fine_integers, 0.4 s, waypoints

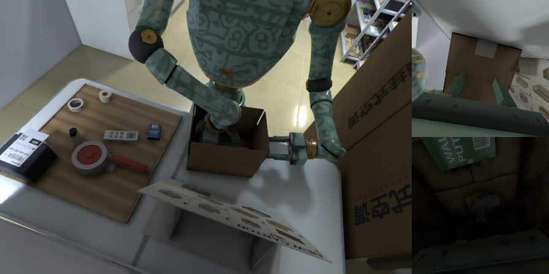R 420 -22 45, 7 -34 -94, 98 21 0, 20. L 373 229 92, 17 -96 -21, 99 17 -1, 60. Base. Camera 846 52 723, -57 -6 -82, -28 95 12
41983,-2186,4467,17900,22107,-3227,2015,37296,22895,9160,12139,14541,-9954,5982,0,0,0

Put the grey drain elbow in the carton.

41916,-2210,4479,17907,22104,-3220,3315,37287,22874,9171,12141,14540,-9952,5982,2,0,-3
